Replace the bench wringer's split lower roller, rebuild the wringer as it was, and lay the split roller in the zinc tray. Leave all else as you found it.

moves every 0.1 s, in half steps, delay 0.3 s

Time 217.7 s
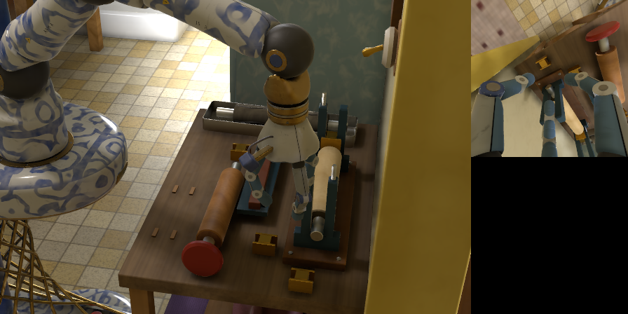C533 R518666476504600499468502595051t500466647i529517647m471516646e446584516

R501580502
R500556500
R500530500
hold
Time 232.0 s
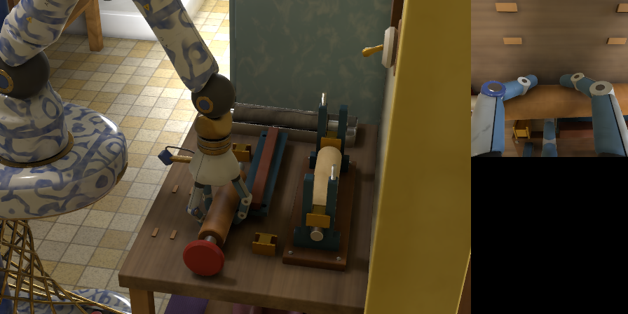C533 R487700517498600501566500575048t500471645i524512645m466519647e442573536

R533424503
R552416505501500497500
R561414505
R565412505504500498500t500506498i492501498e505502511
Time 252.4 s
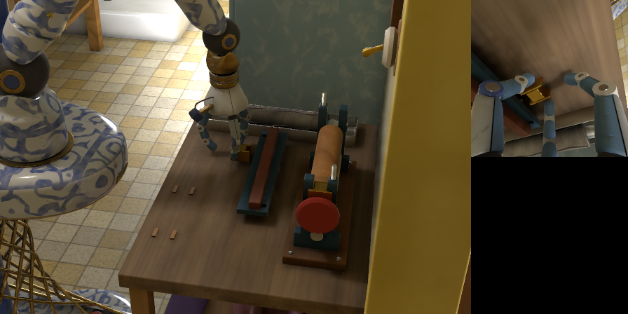C533 R494700575504600500467502595052t500466647i529517647m471517646e444572556

Rt500509500i492496500m507496500
Rt500512500i489494500m510494500
Rt500512500i489494500m510494500
Rt500504500i489493500m511494500
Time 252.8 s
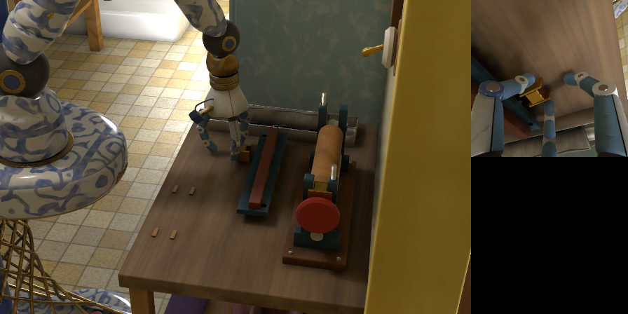C533 R494700575504600500467502595049t500468647i528516647m471516646e445573556

Rt500502499i498499499m503498499
Rt500505497i497498497m506495496
Rt500510495i495497495m508493494
Rt500509496
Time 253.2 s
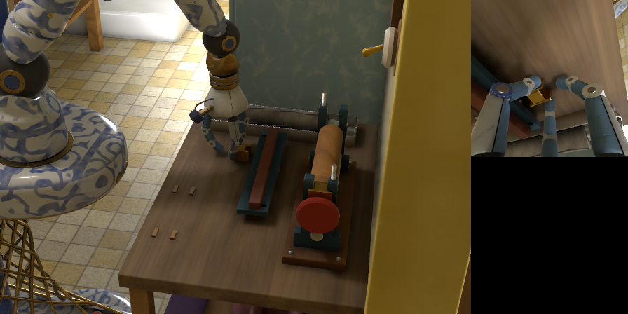C533 R494700575504600500467502595028t500476648i516509647m480513648e444573556

Rt500510497i495497498m509491496
Rt500509497
Rm507489496
hold
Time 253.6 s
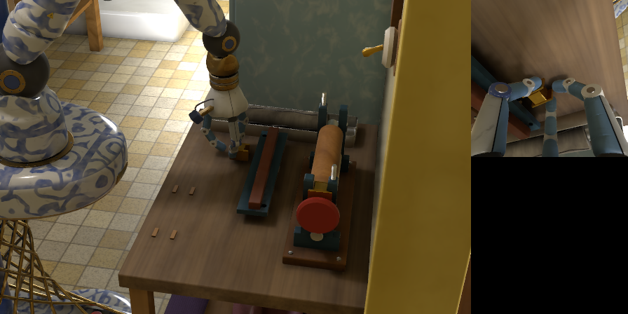C533 R494700575504600500467502595023t500478646i511506643m481514646e445573556

R500496500
R500488500m507488495
R500476500
R500462500
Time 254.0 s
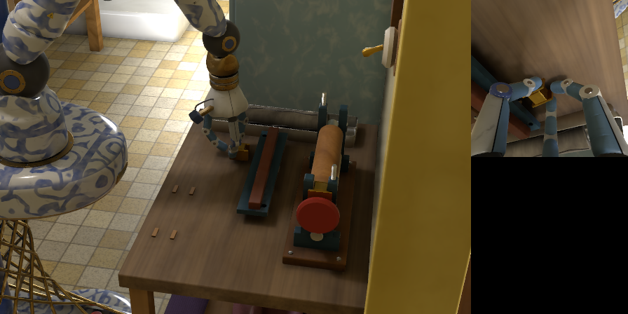C533 R494700575504600500467502595021t500478646i509505642m481514647e445573556

R502448499
R514430493499500498500
R529414487
R549412482498500496500
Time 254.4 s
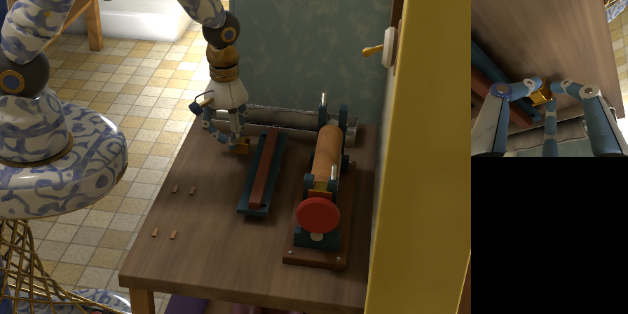C533 R494694575504600500467502595021t500478646i509505642m481514647e441571556

R561416478498500496500m507487495
R566418475500500496500
R565420474499500494500
R565420474499500494500
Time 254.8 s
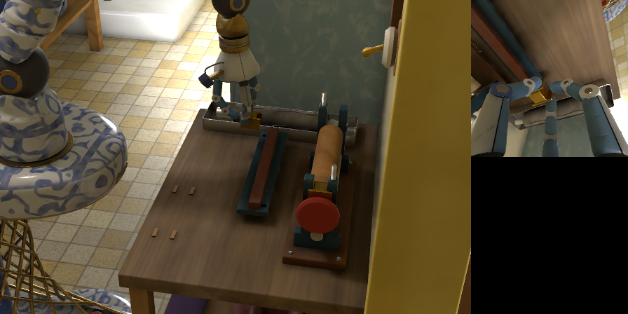C533 R502677572506600499467503594021t500478646i509505642m481514646e434567554

R568420474499502494500
R570422474498502492500
R571430473498500492500
R578450472499500494500
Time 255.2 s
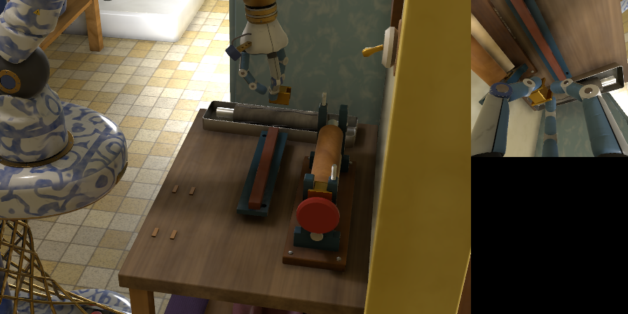C533 R516660567510600499468504595021t500478647i509505642m481513647e435567552

R579476471499500494500m506487495
R564506476
R539524485498500496500
R517522494
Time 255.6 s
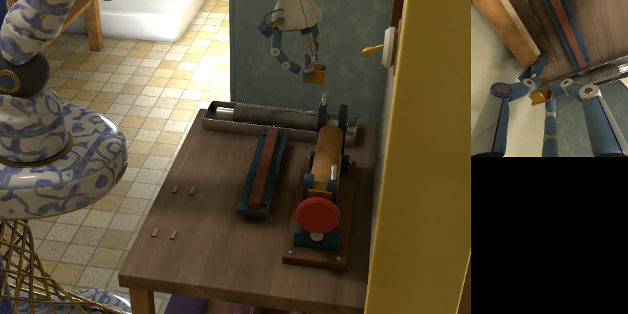C533 R532647561514599498468506595021t500478647i509505642m481513647e442571550

hold
R500500500
R500498500
R500500500e497498508
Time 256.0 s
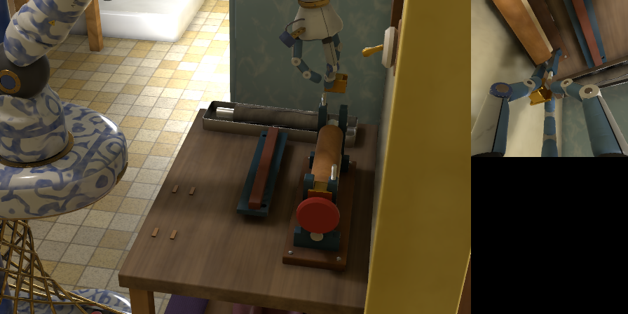C533 R539651558515599497468508595022t500478647i509505642m479513647e450577549

R497508499502496499500
R495518496503492501500
R497530495
R499536498
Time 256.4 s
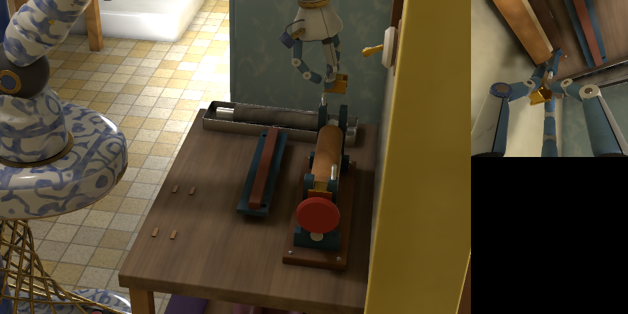C533 R539651558516599497468508594022t500478647i509505642m479513647e449576549

R500530500
R500522500
R500520500
R500524500
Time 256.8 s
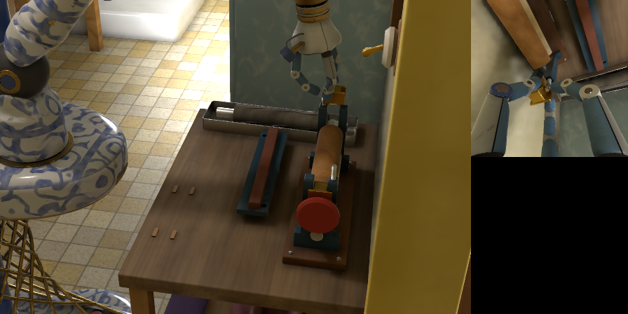C533 R539658557515599499465506593022t500478647i509505642m479513647e450577549

R500534500
R500544500
R500540500
R500526500
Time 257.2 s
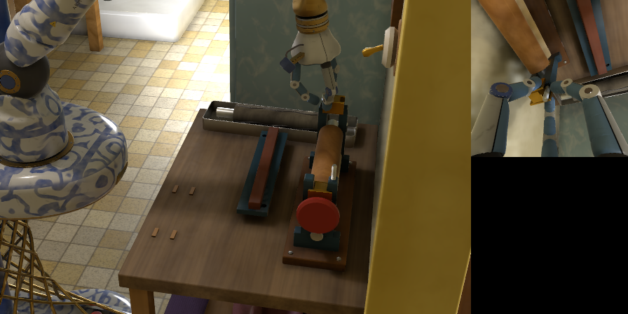C533 R539663557515599499465506593022t500478647i509505642m479513647e451578548

R500510500
hold
R499500498
Ri500501500m509488495
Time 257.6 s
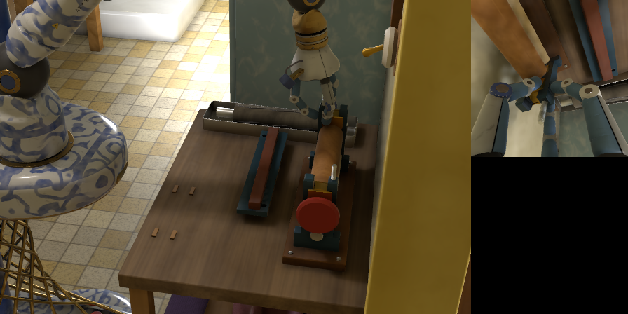C533 R539671557515599499465506593022t500478647i509505642m479513647e454580548

R500500500t500506498m508492496
Rt500502499i500501500m502497499
Rt500499500i501500500m499500500
Rt500498500
Rt500498500i502501500m498500500
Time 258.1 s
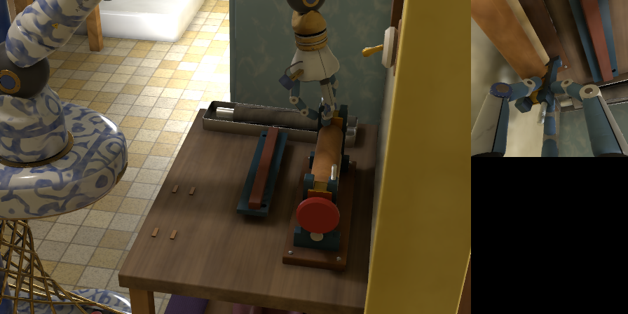C533 R539671557515599499465507593022t500478646i509506642m479513647e454580548

Rt500497500i503501500m498500500
Rt500494500i508504501m495502499
Rt500489500i514508503m492504499
Rt500488500i514508503m494503499
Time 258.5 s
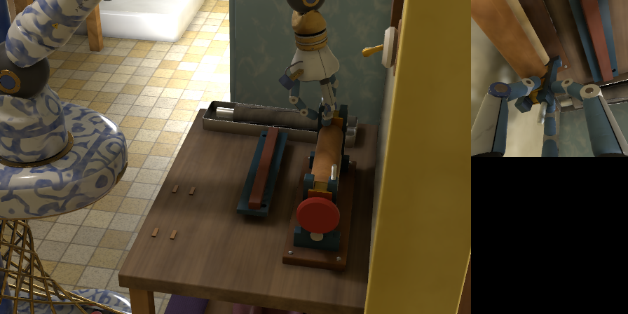C533 R539671557515599499465507593025t500476646i510506642m477514647e454580548

Rt500490500i511506503m498501500
R500496500
R500472500t500497501i503502501
R497446499t500502501
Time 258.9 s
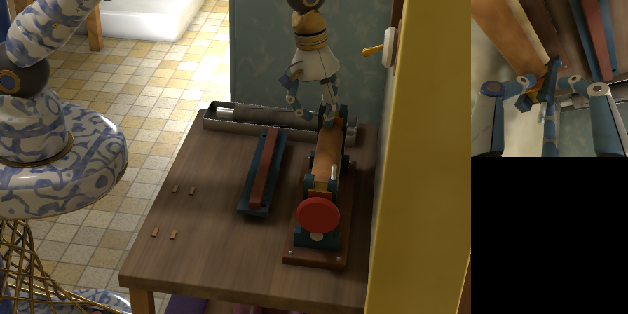C533 R539671557515599499465507593045t500467646i522513645m471517646e454580548

R487430497500504500500t500505500i501501500
R475428495501510502500t500503500i503502500m499501500
R465442493502522504500
R458464492503530505500
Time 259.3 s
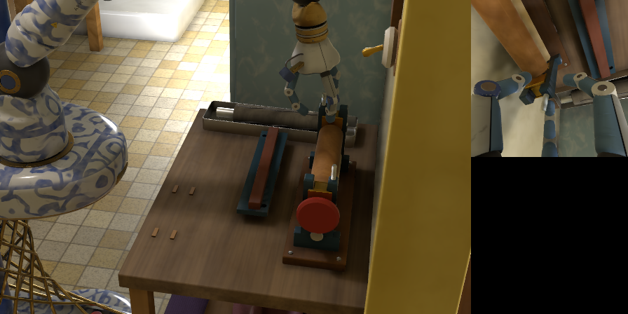C533 R539665557515599499465507593053t500462647i528516646m471517646e452578548

R453490492503534505500m499500500
R451508491505536504500
R458520492505536504500
R468528494503534505500
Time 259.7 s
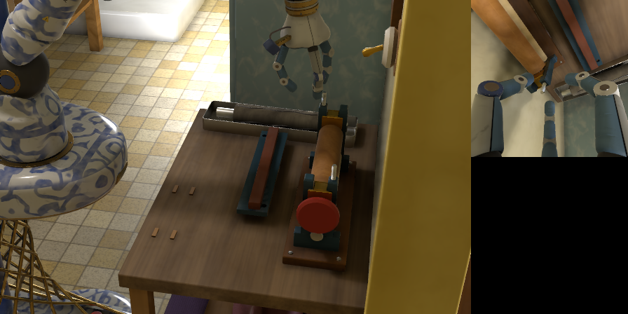C533 R532653556513599498479505598053t500465647i530518646m470517646e444573549

R476534497503534505500
R478538496503536505500
R478542496505536504500
R478548496505534504500
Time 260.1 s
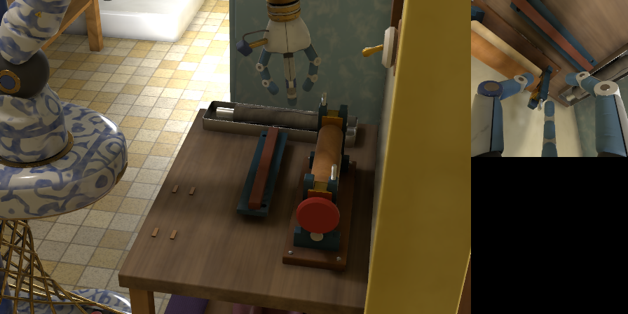C533 R523657554510599497505502600054t500465647i530518646m470517646e439569550

R478552496502534504500
R478554496502536504500
R479552497505536504500
R479552495505534504500
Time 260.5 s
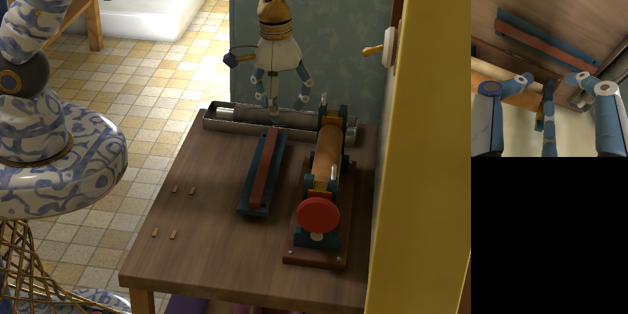C533 R518666554506600498530500595054t500465647i530518646m470517646e440570550

R482548496504532503500
R483540497502530504500
R488540499501520502500
R493544499
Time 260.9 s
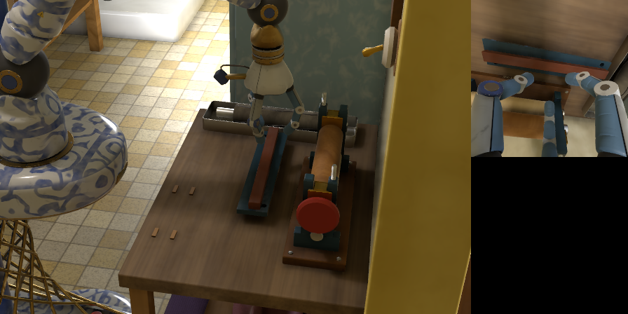C533 R514678553503600499554500584054t500465647i530518646m470517646e442571551

R496528497
R497510499
hold
hold
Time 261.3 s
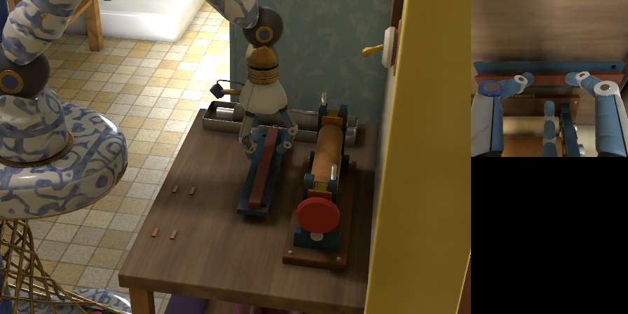C533 R511687552501600499566500575054t500465647i530518646m470517646e446574551

R502506499501498502500
R502514499503496501500
R502522499
R502524499500498500500
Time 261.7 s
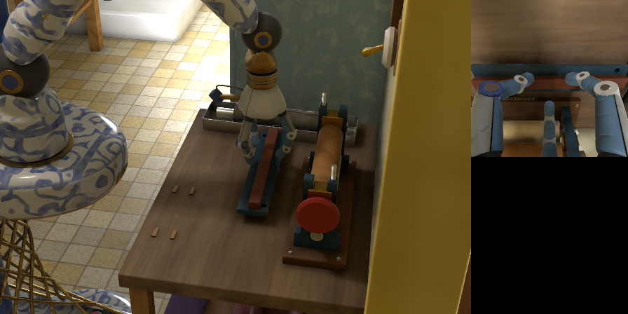C533 R510688552501600499566500575054t500465647i530518646m470517646e446574551

R500522500
R500518500
R500510500
hold
